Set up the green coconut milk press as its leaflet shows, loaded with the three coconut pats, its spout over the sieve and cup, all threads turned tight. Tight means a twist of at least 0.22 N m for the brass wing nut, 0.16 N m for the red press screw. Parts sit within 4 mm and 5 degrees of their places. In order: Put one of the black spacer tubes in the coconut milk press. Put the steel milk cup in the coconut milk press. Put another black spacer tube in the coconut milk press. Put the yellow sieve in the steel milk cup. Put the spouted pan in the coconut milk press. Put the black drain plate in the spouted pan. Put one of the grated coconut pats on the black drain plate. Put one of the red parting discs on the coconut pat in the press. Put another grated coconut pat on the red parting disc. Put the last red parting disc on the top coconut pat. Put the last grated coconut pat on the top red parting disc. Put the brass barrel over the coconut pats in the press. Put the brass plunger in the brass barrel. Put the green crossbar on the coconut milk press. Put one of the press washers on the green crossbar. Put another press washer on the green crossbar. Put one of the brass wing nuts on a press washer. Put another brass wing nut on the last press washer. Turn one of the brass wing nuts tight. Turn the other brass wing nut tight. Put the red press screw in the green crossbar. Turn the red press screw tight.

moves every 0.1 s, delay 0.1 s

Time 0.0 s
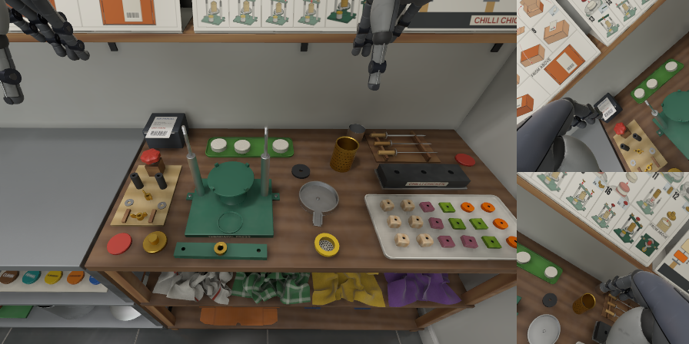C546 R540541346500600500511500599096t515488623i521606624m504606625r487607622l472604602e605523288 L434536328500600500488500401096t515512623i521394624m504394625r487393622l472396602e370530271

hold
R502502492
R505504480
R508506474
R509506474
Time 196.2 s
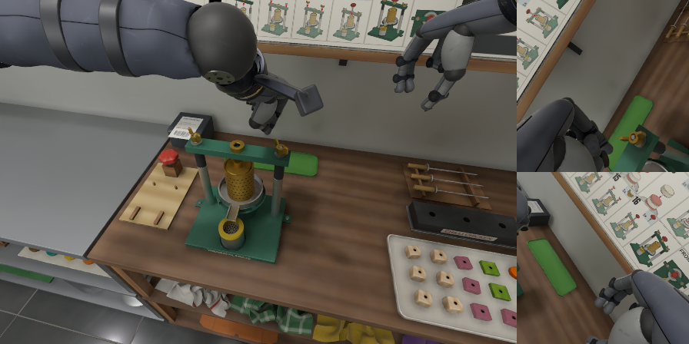C546 R559549338500600500477500597037t515521625i524573625m506572625r490540566l479539560e625534270 L499571346492598516447510416000t521455581i517452624m506456574r490460566l477461560e409520309

L459493505504484493500l500500499e466503481
L459496506504485493500e467508481
L456500507504485493500e466513480
L453504508504484494500e467515479
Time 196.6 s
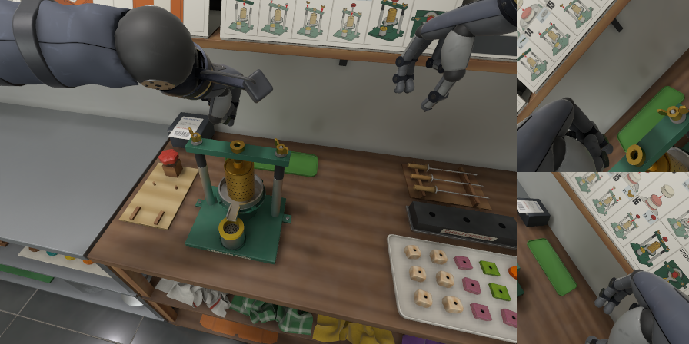C546 R559549338499600500477500597037t515521625i524573625m506572625r490540566l479539560e625534270 L481569348499598521470520407000t521456580i517452625m506456574r490460566l477461559e393523301

L453509508505485494500e470519479
L460510507505486495500e474518482
L470510504505487496500e483514488
L482507503504490497500
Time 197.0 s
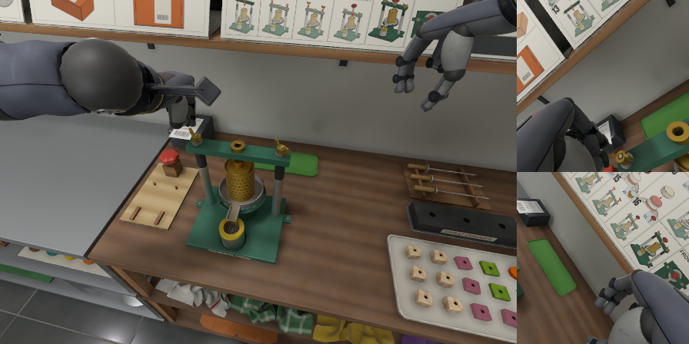C546 R559549338500600500477500597037t515521625i524573625m506572625r490540566l479539560e625534270 L464573351501596528492528404000t521456580i517452625m506456574r490460566l477461559e383531293

hold
hold
hold
hold
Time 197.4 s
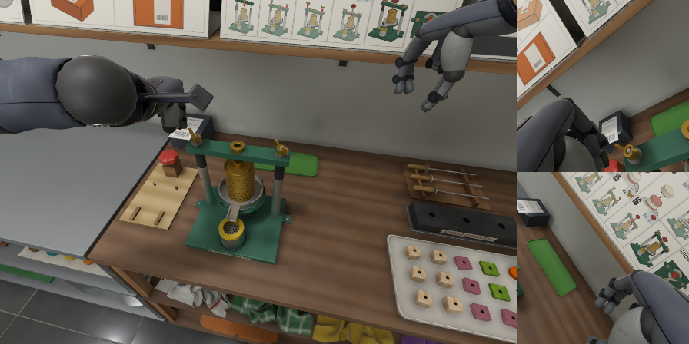C546 R559550338500600500477500597037t515521625i524573625m506572625r490540566l479539560e625534270 L462574352501595530497530405000t521456580i517452625m506456574r490460566l477461559e382532292

L499507500
L500515500
L500517500
L501514501
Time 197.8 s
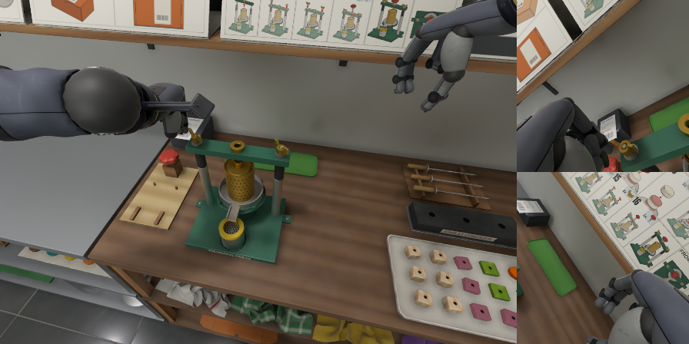C546 R559549338500600500477500597037t515521625i524573625m506572625r490540566l479539560e625534270 L462579352501595530497530405000t521456580i517452625m506456574r490460566l477461559e382534293

L503508509
L508503516
L513500513e515493513
L518500506
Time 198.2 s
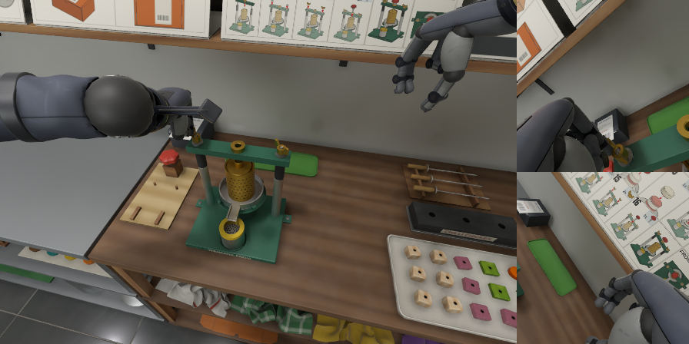C546 R559549338500600500477500597037t515521625i524573625m506572625r490540566l479539560e625534271 L465581357501596530497530405000t521456580i517454624m506456574r490460566l477461559e385534297

L519500497i500497501
L516500488
L509499482500500500500
L502499481
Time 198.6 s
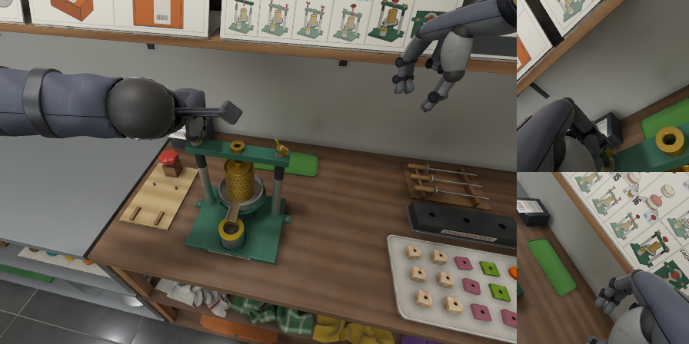C546 R559550338500600500477500597037t515521625i524573625m506572625r490540566l479539560e625534270 L470581353501595530497530405000t521456580i517450625m506456574r490460566l477461559e389532300

L494500484i500502499
L487500488
L482500495
L480500502
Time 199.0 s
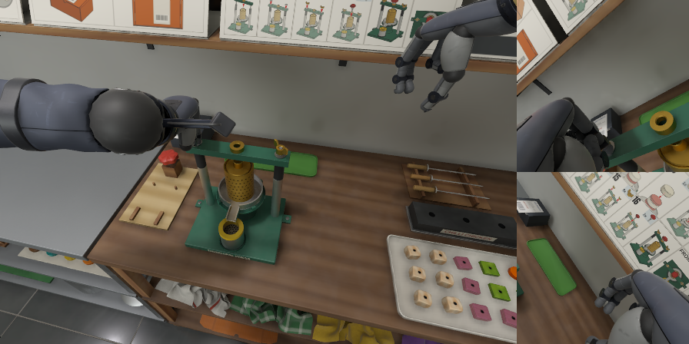C546 R559550338499600500477500597037t515521625i524573625m506572625r490540566l479539560e625534270 L466581348501595530497530405000t521456580i518454624m506456574r490460566l477461559e384533296

L483500510i499499500e489503488
L488500517
L496500519i499498501
L505500518
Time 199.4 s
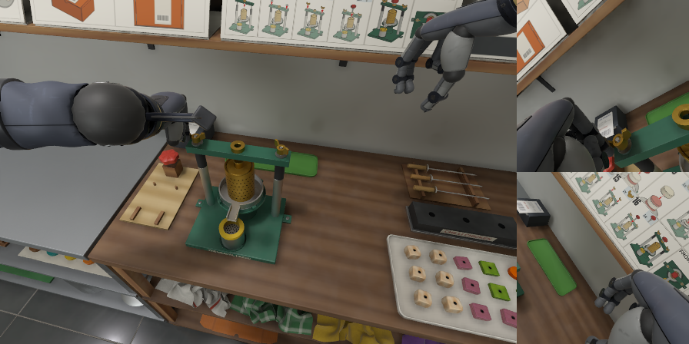C546 R559549338500600500477500597037t515521625i524573625m506572625r490540566l479539560e625534271 L461581354501596529497529404000t520456580i518456623m506456574r490460566l477461559e382535294

L513500514
L518500507i499496501
L519500498i499495501
L518500490i499495501
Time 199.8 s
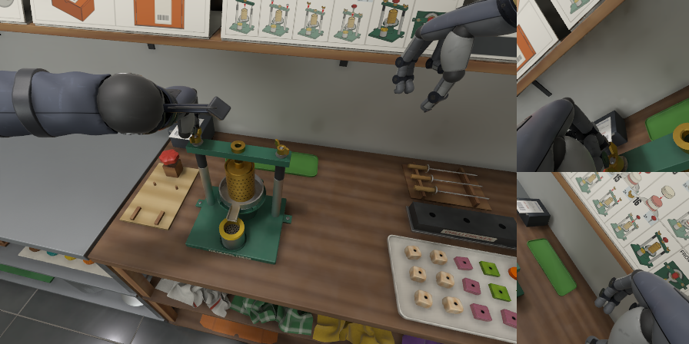C546 R559550338500600500477500597037t515521625i524573625m506572625r490540566l479539560e625534270 L467581357501596530497530405000t521456580i517453624m506456574r490460566l477461559e388533299

L513500484e510494506
L505500481i499495501e503495500
L497500482e496499495
L489501485e490501490
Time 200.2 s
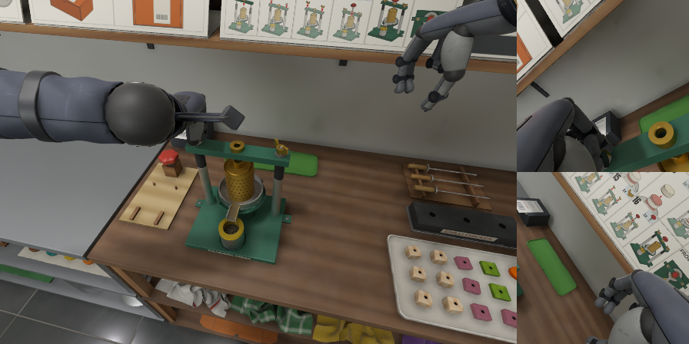C546 R559549338500600500477500597037t515521625i524573625m506572625r490540566l479539560e625534270 L470581350501595530497530405000t521456580i517449625m506456574r490460566l477461559e388531300

L483500492e486504486
L481500500i499499500
L482500508i499499500
L484500514
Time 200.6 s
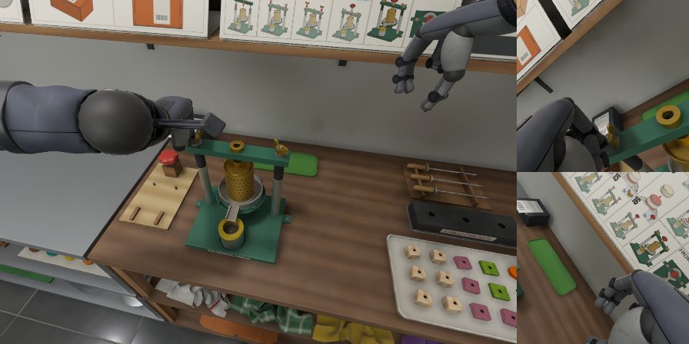C546 R559549338500600500477500597037t515521625i524573625m506572625r490540566l479539560e625534271 L463582349501596530496530405000t521456580i517453624m506456574r490460566l477461559e382534294

R499500501 L492500518
L500500519i499496501
L510500516
L516500510i499495501
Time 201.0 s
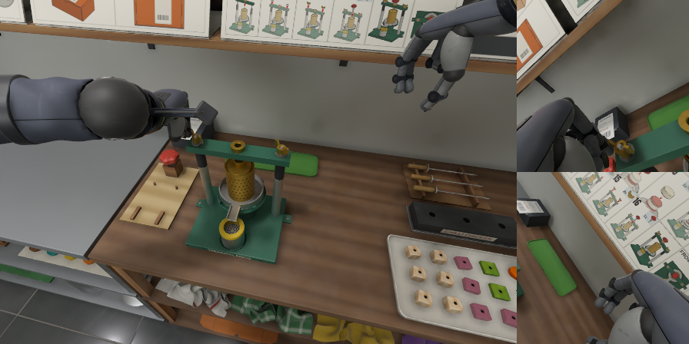C546 R559549338500600500477500597037t515521625i524573625m506572625r490540566l479539560e625534271 L463582356501596529497529404000t521456580i518455624m506456574r490460566l477461559e384534296

L519500502
L519500494i499494501e516492512
L515500487i498494501
L509500482i499494501
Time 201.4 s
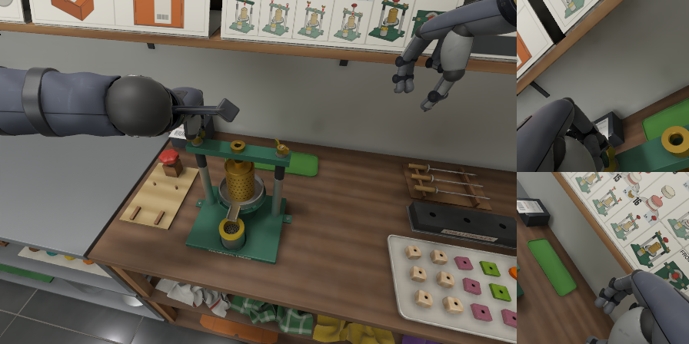C546 R559549338500600500477500597037t515521625i524573625m506572625r490540566l479539560e625534270 L470581355501596530497530405000t521456580i517451625m506456574r490460566l477461559e389531300

L500500481
L492500483i499498500
L485500489i500500499
L482500496
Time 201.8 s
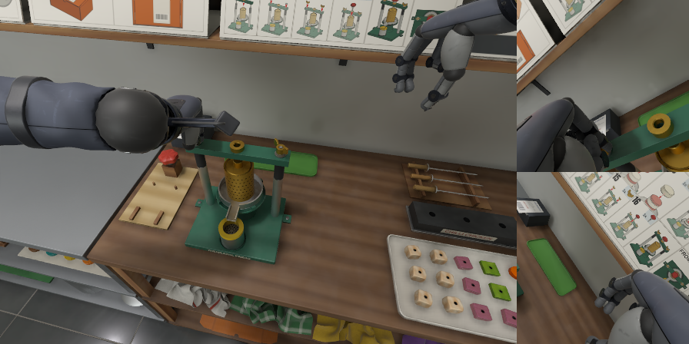C546 R559549338500600500477500597037t515521625i524573625m506572625r490540566l479539560e624534270 L467581348501595530496530405000t521456580i517450625m506456574r490460566l477461559e386532298

L481500505
L482500512
L488501517i499494501e497500495
L497501519e504497503
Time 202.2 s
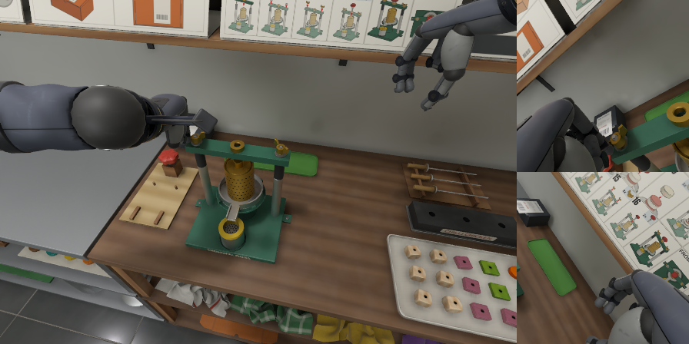C546 R559549338500600500477500597037t515521625i524573625m506572625r490540566l479539560e625534271 L461582352501596529497529404000t521456580i518454624m506456574r490460566l477461559e382535294

L508500518
L515500513i498493502
L518500505i498492502
L518500497i498492502
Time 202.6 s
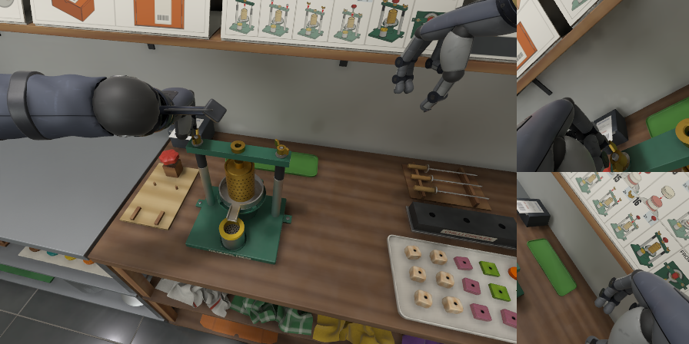C546 R559550338500600500477500597037t515521625i524573625m506572625r490540566l479539560e625534270 L466582357501596529497530405000t521456580i517450625m506456574r490460566l477461559e387533298

L516500489
L511500483
L503500482
L497500483i499498500
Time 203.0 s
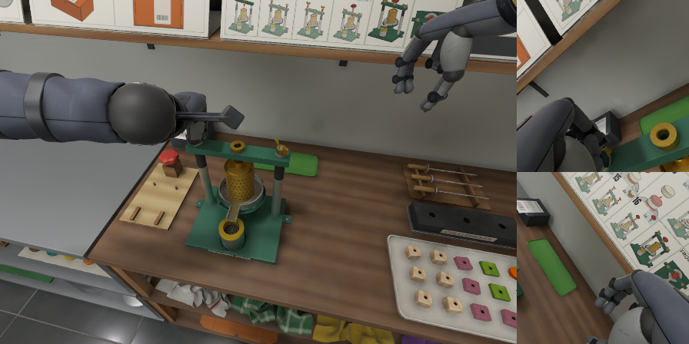C546 R559550338500600500477500597037t515521625i524573625m506572625r490540566l479539560e625534270 L470582351501595530497530405000t521456580i516445626m506456574r490460566l477461559e389532301

L496500489
hold
L499500499i500501499
Li500502499
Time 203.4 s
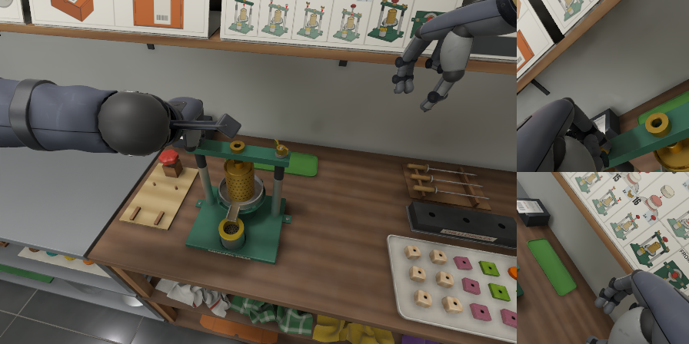C546 R559550338500600500477500597037t515521625i524573625m506572625r490540566l479539560e625534270 L470582349501595530497530405000t521456580i516446626m506456574r490460566l477461559e388533300

L498500499i500502499
L491500497i500502499e494498492
L484500497e487501486
L481500502
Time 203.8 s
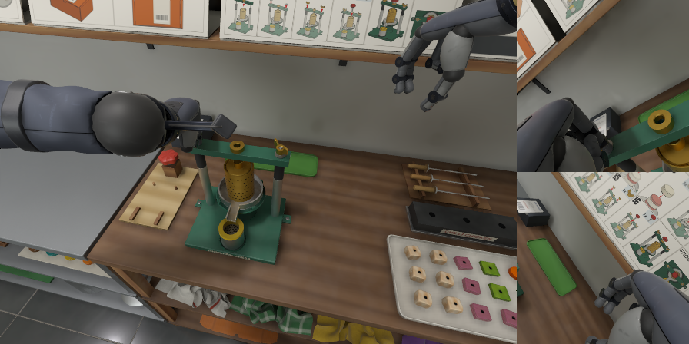C546 R559549338499600500477500597037t515521625i524573625m506572625r490540566l479539560e624534270 L466582348501596530496530405000t521456580i517452624m506456574r490460566l477461559e385532297

R499499499 L481500509
L485500516i499495501
L492500518
L499500516
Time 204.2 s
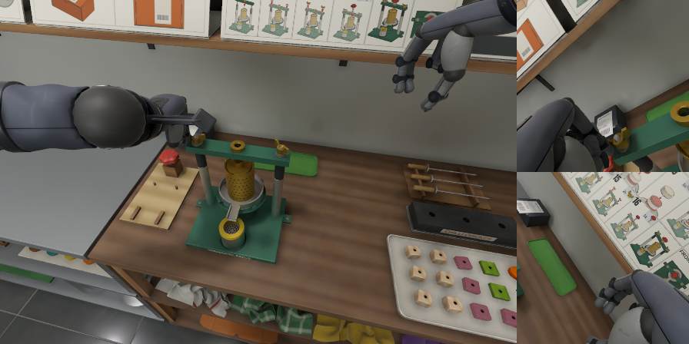C546 R559549338500600500477500597037t515521625i524573625m506572625r490540566l479539560e625534271 L461582353501596529496529404000t521456580i518455624m506456574r490460566l477461559e382535294

L504500512
L504500504
L503500499500501500500
L504500501500507500500i499494502
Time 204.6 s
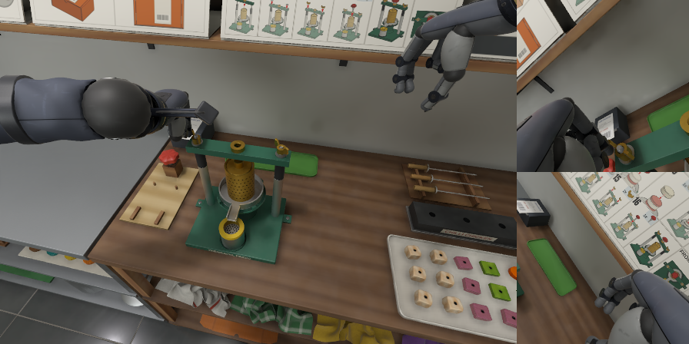C546 R559549338500600500477500597037t515521625i524573625m506572625r490540566l479539560e625534270 L462582356501596529496529405000t521456580i517453624m506456574r490460566l477461559e383535295

L506500506500513500500i499493502
L509500507500516500500
L510500506500517500500
L512500505500517500500e495500494
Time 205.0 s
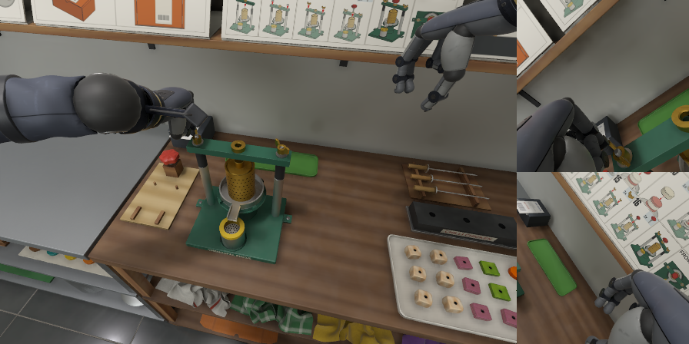C546 R559549338500600500477500597037t515521625i524573625m506572625r490540566l479539560e625534271 L464582358507596528476529407000t521456580i518454624m506456574r490460566l477461559e380537292

L513500503500517500500
L514500500500516500500i498492502
L514500499500514500500i498491502
L514500497500512500500
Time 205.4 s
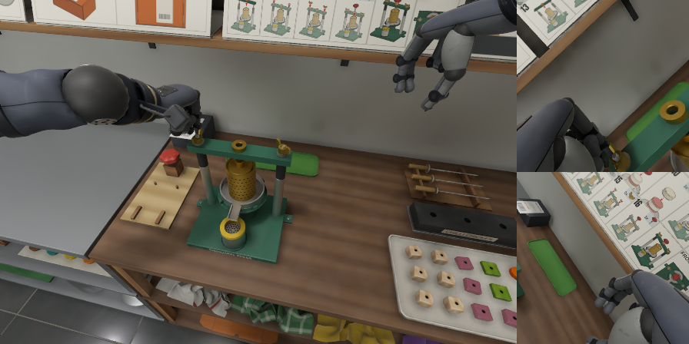C546 R559549338500600500477500597037t515521625i524573625m506572625r490540566l479539560e626534271 L467582358513596526457529415000t521456580i518455624m506456574r490460566l477461559e379537289

L515500496500509500500i498490502
L515500496500506500500i498489502
hold
Li498488503
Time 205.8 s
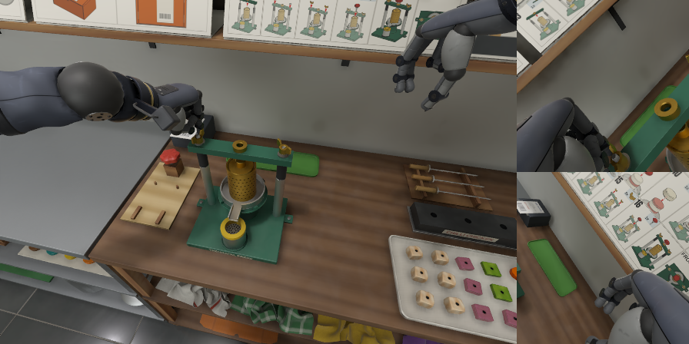C546 R560549338500600500477500597037t515521625i524573625m506572625r490540566l479539560e626534270 L468582358515596526450530418000t521456580i518455624m506456574r490460566l477461559e378538288

hold
Li498487503
hold
Rt501500500 Li497486503
Rt515506500i501511501m500505501r500500501 Li497485503
Rt541526492i502533497m500526503r499500516l500499504 L514500496i497485503
Rt551547477i503555484m500551497r496526548l497508529 Li497484503
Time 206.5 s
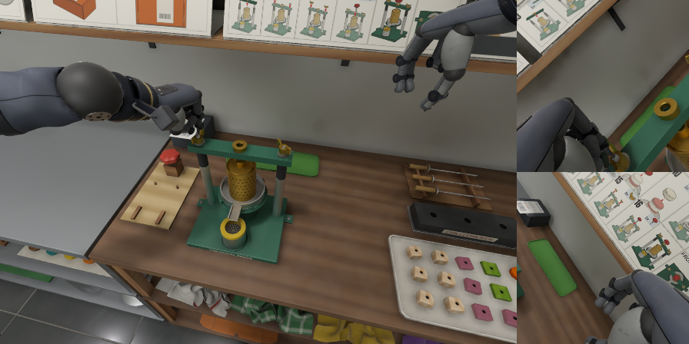C546 R560549338500600500477500597039t524524625i524580626m506575626r490540567l479539560e626534270 L468582358515596526450530418000t521456580i517454624m506456574r490460566l477461559e378538288

Rt536561461i502552476m498562484r493577547l487542544
Rt504559456i501534477m498547480r493598516l478576524 Li497484503
Rt488539471i500517485m498530480r496574487l482570499
Rt492515488i499504496m500509493l492535488
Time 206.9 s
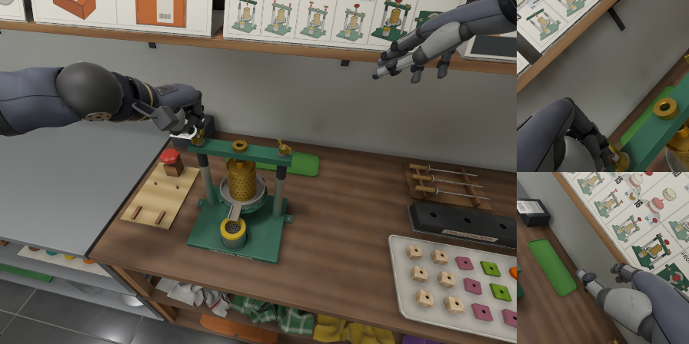C546 R560549338500600500477500597033t568592582i527638602m505643612r483624614l461596603e626534270 L468582358515596526450530418000t521456580i517453624m506456574r490460566l477461559e378538288

Rt498500501i497493507m500495504r500510491l499509493
Rt498485510i491462526m499458519r501482511l500496503
Rt487472513i491430527m500412502r504429513l507462512
Rt474461507i495419514m502409465r507404480l517429492
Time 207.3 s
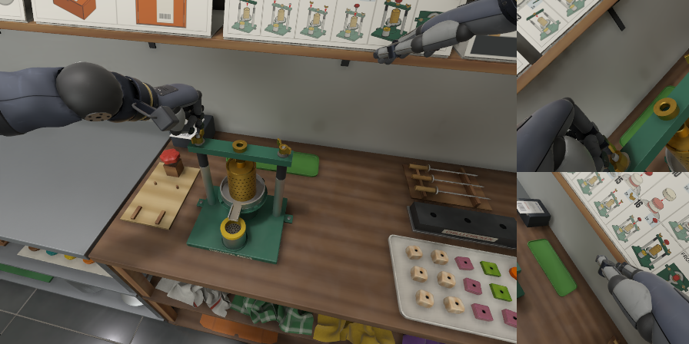C546 R560549338500600500477500597013t559593584i520619618m504621622r483628611l458612595e626534270 L468582358515596526450530418000t521456580i517453624m506456574r490460566l477461559e378538288

Rt466460495i499448502m502442454r506427453l518434466
Rt476472493i500477497r504471454l520469457
Rt487486493i499497499r501496478l507494477
Rt495495498i500497499m500499494r500500492l501500492
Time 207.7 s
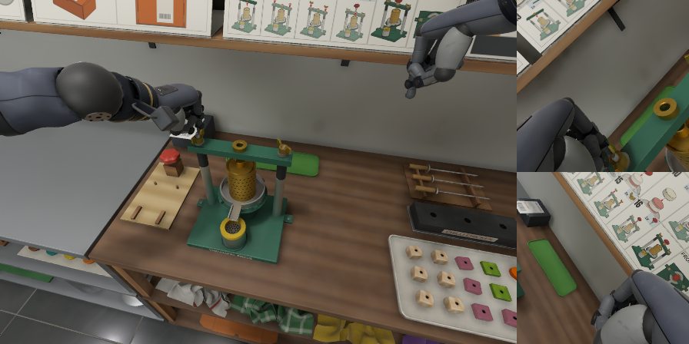C546 R560549338500600500477500597000t525549583i516554626m506544580r490540571l478539565e626534270 L468582358515596526451530418000t521456580i517453624m506456574r490460566l477461559e378538288

R504502501t497496499m500501496l500500497 L513500497
R496506502501500501500t498497499i500498499m500500496 L507500497
R486512503503501501500i500498500 L500499498
R474517504507502502500i500498500e494498509 L497494499
